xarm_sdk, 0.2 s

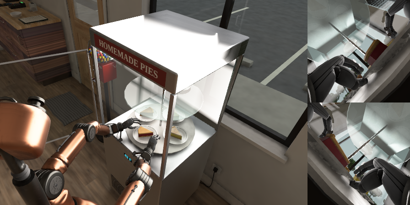R 694 186 26, 81 27 -51, 48 17 86, 18, tips 12 21 104, 18 51 105, 4 52 105, -11 52 102. L 698 354 25, 80 -30 -52, -48 20 -85, 18, tips 11 -21 104, 18 -51 105, 4 -52 105, -11 -50 102. Camera -24 -434 1077, 58 53 -62, 71 -70 6
right.set_servo_cartesian([694.1, 186.2, 26.4, 120.9, 0.5, 108.8])
right.set_gripper_position(191)
right.move_thumb(11.6, 20.9, 103.7)
right.move_index(17.7, 51.1, 104.8)
right.move_middle(3.6, 52.1, 104.5)
right.move_ring(-10.7, 51.5, 101.9)
left.set_servo_cartesian([698.4, 354.2, 25.3, -121.3, 0.6, -111.2])
left.set_gripper_position(193)
left.move_thumb(11.3, -20.9, 104.2)
left.move_index(17.8, -51.5, 105.0)
left.move_middle(3.7, -52.2, 104.5)
left.move_ring(-10.5, -50.2, 102.3)

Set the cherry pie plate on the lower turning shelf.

right.set_servo_cartesian([683.6, 176.3, 28.9, 121.2, 0.4, 107.3])
right.set_gripper_position(195)
right.move_thumb(12.6, 23.3, 104.8)
right.move_index(17.7, 53.4, 105.1)
right.move_middle(3.6, 53.8, 105.5)
right.move_ring(-10.9, 54.4, 101.9)
left.set_servo_cartesian([698.0, 359.8, 24.6, -121.3, 0.6, -109.6])
left.set_gripper_position(173)
left.move_thumb(12.7, -24.8, 104.2)
left.move_index(17.8, -53.0, 105.0)
left.move_middle(3.7, -53.7, 105.5)
left.move_ring(-10.5, -53.8, 102.3)
